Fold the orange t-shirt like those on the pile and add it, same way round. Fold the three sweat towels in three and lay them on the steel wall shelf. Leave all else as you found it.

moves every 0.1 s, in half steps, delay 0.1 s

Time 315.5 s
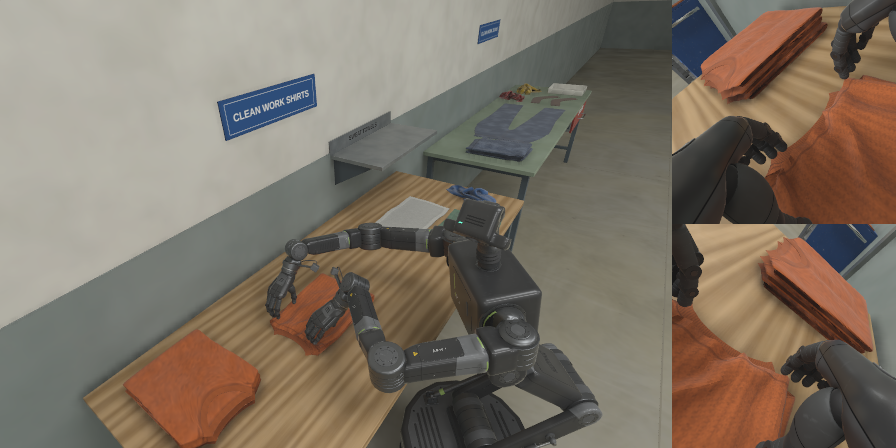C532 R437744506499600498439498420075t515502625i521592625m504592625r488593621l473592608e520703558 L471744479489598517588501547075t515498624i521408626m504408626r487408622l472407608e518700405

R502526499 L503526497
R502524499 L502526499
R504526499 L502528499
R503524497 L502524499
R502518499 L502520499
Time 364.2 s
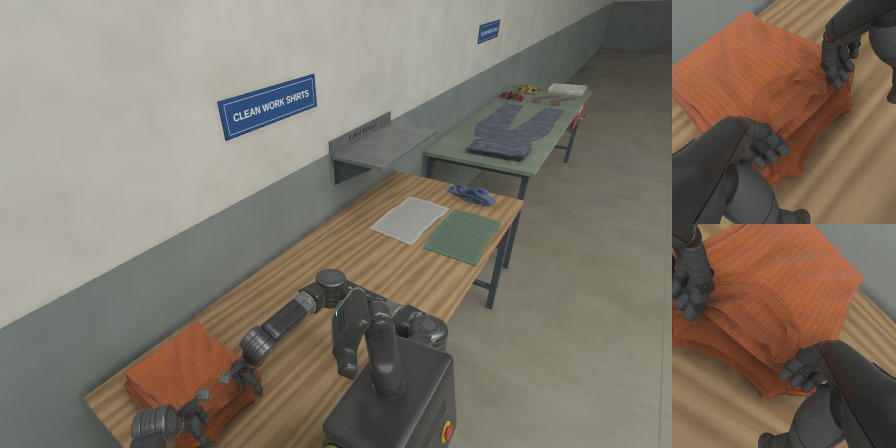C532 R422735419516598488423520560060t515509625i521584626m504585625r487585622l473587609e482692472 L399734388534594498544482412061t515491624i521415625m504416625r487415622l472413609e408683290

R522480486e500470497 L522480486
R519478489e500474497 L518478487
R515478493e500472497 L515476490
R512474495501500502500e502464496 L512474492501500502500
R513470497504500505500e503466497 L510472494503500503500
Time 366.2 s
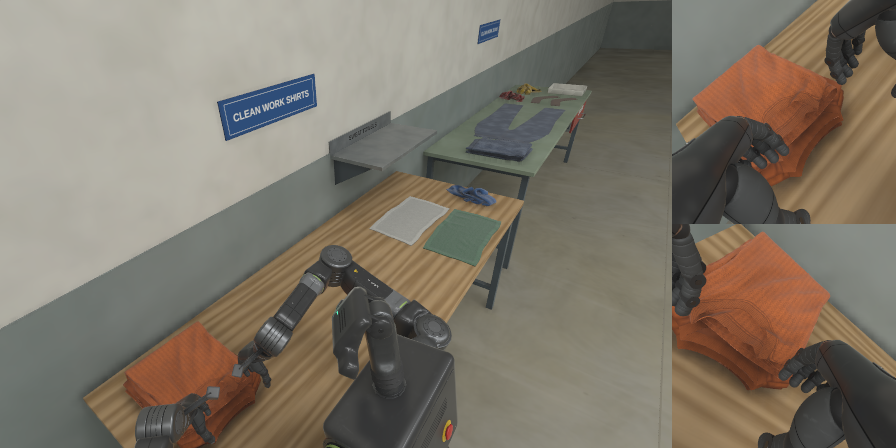C532 R430718416507600495421509561060t515509625i521584626m504585625r487585622l473587609e486670472 L406718383526597505546492411061t515491624i521415625m504416625r487415622l472413609e414682282

B496481500
B495477500
B495473500
B494469500
B493465500
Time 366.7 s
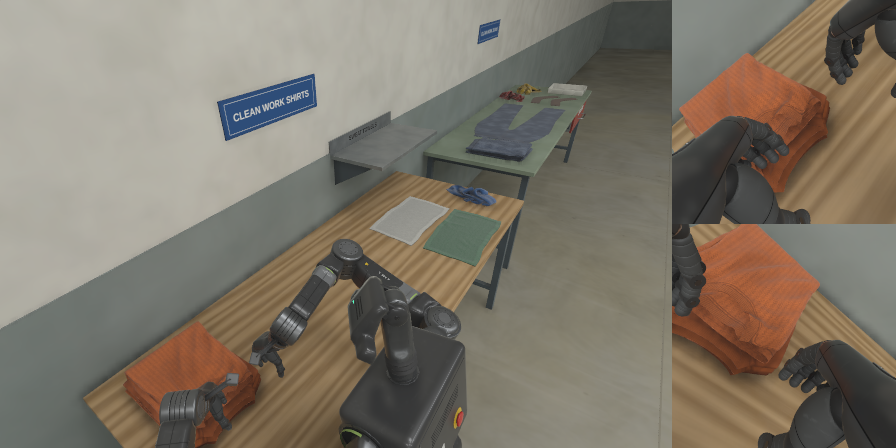C532 R440718424507600495421509561060t515509625i521584626m504585625r487585622l473587609e494670480 L415718391526597505546492411061t515491624i521415625m504416625r487415622l472413609e422681290

B492460499
B491456499
B490453500
B490449500
B489446500
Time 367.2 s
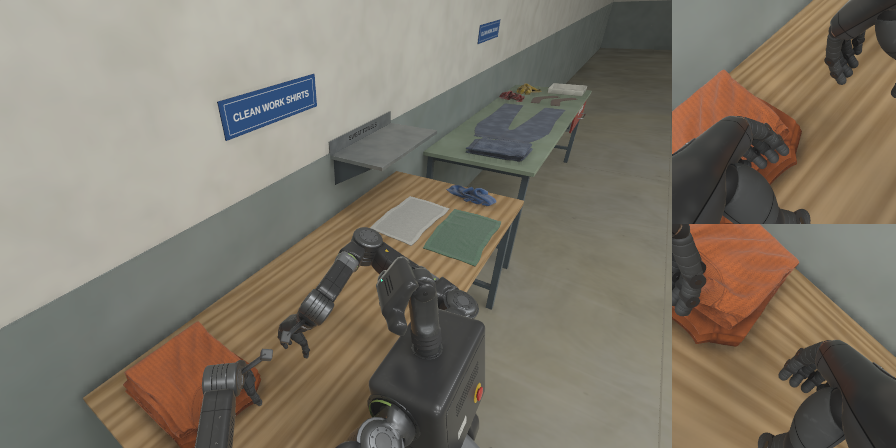C532 R457718440507600495421509561060t515509625i521584626m504585625r487585622l473587609e511670494 L432718407526597505545492411061t515491624i521415625m504416625r487415622l472413609e438681304

B489443500
B488441500
B487437499
R504498502 B487436499
B487433500
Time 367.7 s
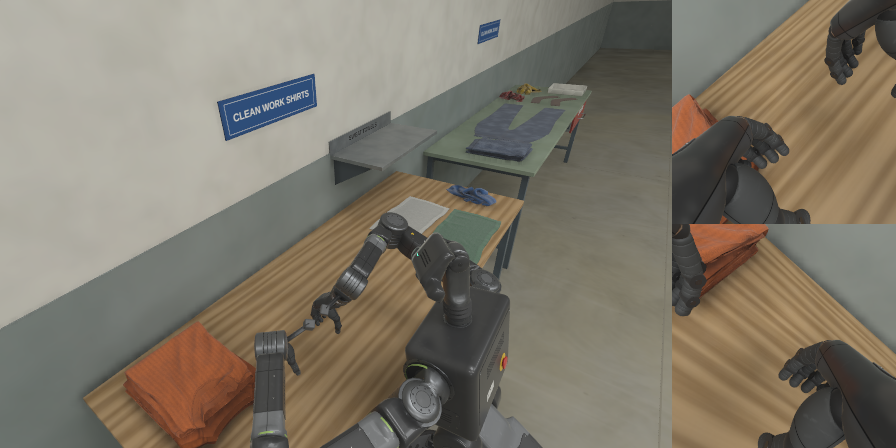C532 R481718462507600495421509561060t515509625i521584626m504585625r487585622l473587609e534670516 L455718429526597504545492411061t515491624i521415625m504416625r487415622l472413609e461681326

B486431500
B485429500
B485427499
B486427499
B485426499
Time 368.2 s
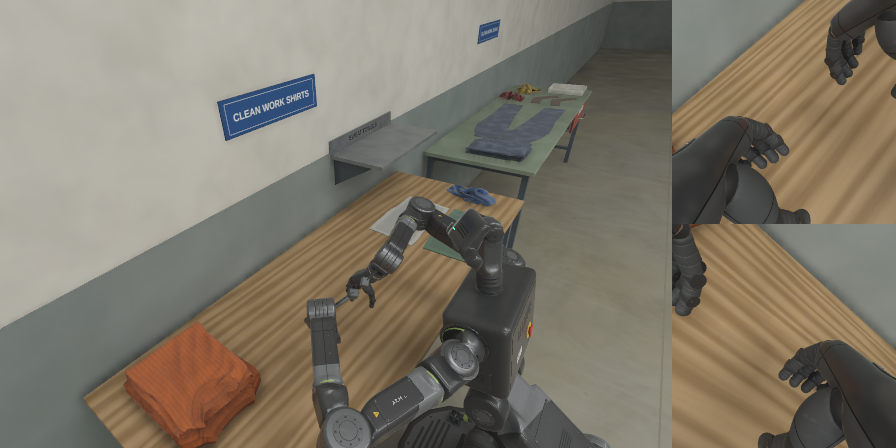C532 R509718487507600495422509561060t515509625i521584626m504585625r487585622l473587609e562670541 L484718455526597504545492411061t515491624i521415625m504416625r487415622l472413609e489681351

B485425500
B485425500
B485423500
B485425500
B485426499
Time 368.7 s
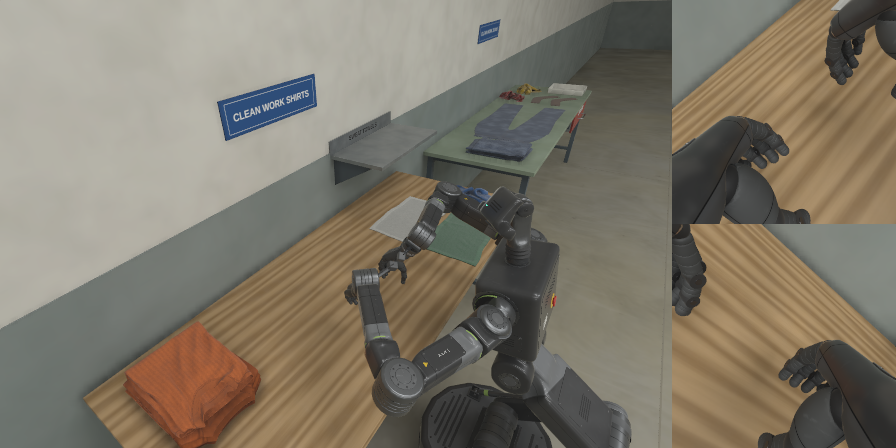C532 R536718512507600495422509561060t515509625i521584626m504585625r487585622l473587609e592670569 L511718480526597505545492411061t515491624i521415625m504416625r487415622l472413609e519682379

B485426499
B485427500
B485428500
B485429500
B486431499
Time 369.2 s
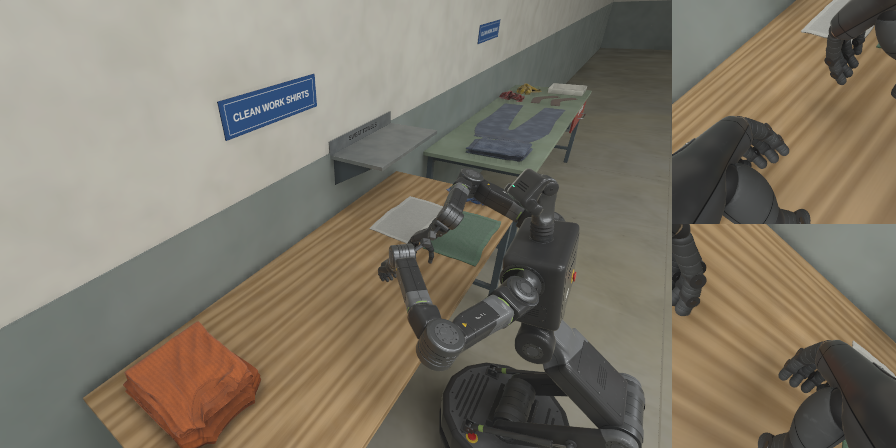C532 R569718542507600495422509562060t515509625i521584626m504585625r487585622l473587609e622670595 L544718510526597504545492411061t515491624i521415625m504416625r487415622l472413609e549682406

B487433499
B487435499
B488438500
B488441500
B489444500
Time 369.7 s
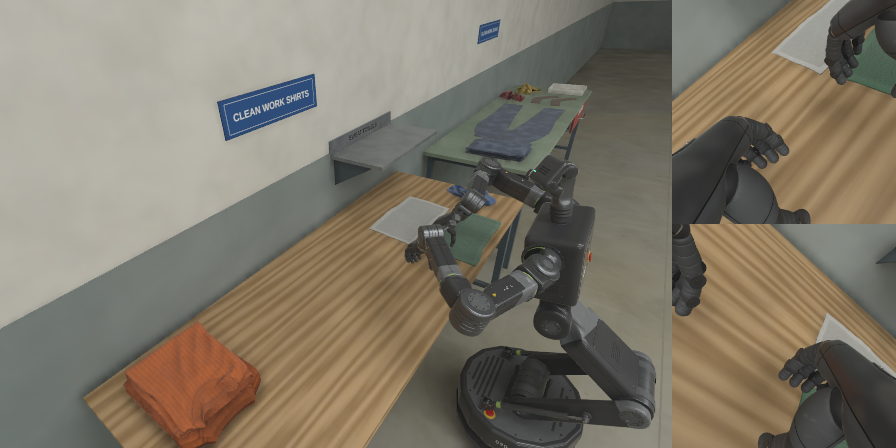C532 R595718566507600495422509562060t515509625i521584626m504585625r487585622l473587609e649670620 L570718534526597504545492411061t515491624i521415625m504416625r487415622l472413609e575682431

B489448500
B490450500
B491454500
B492457500
B492461500
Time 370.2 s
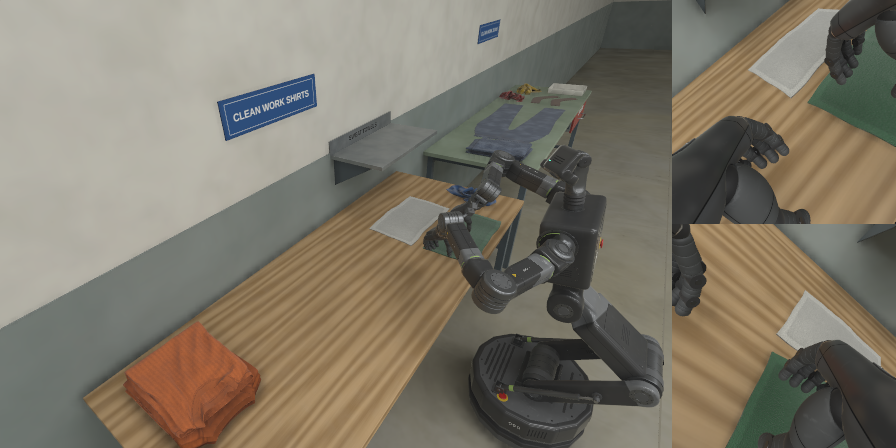C532 R616718585507600495422509562060t515509625i521584626m504585625r487585622l473587609e670670639 L590718552526597504545492411061t515491624i521415625m504416625r487415622l472413609e597682450

B493465499
B494470499
B494474500
B495478500
B496482500
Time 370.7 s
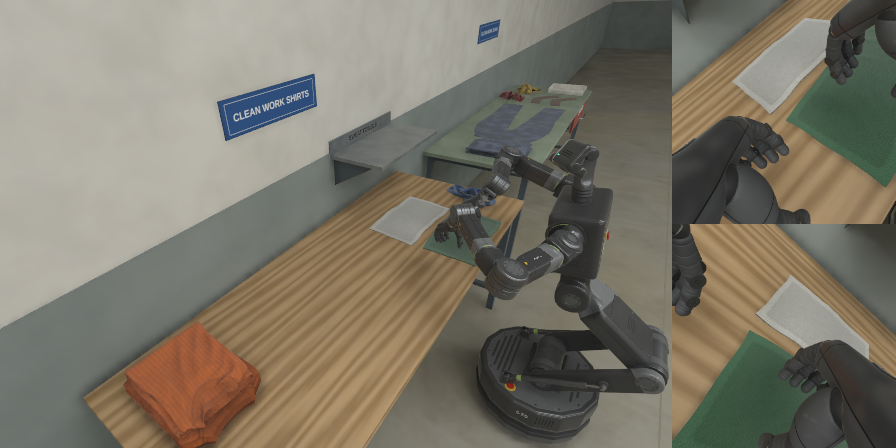C532 R628718596507600495422509562060t515509625i521584626m504585625r487585622l473587609e684670651 L603718564526597504545492411061t515491624i521415625m504416625r487415622l472413609e610682462

B498487500
B499491500
hold
hold
hold
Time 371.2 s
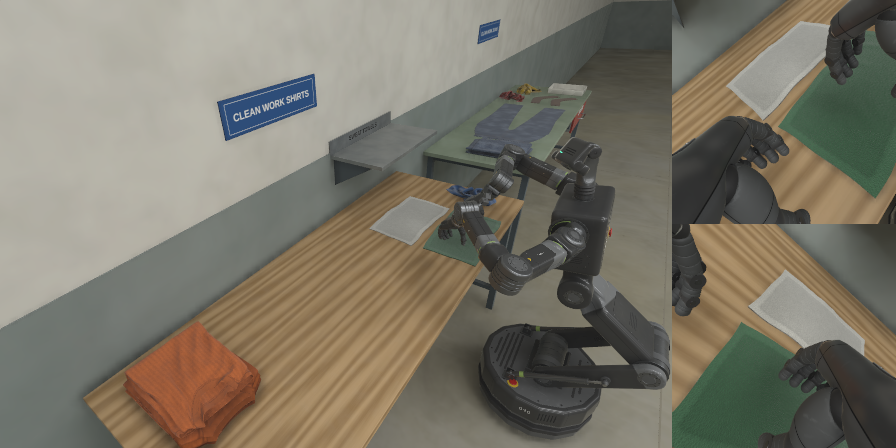C532 R632718600507600495422509562060t515509625i521584626m504585625r487585622l473587609e688670656 L607718568526597504545492411061t515491624i521415625m504416625r487415622l472413609e615682467

hold
hold
hold
hold
hold
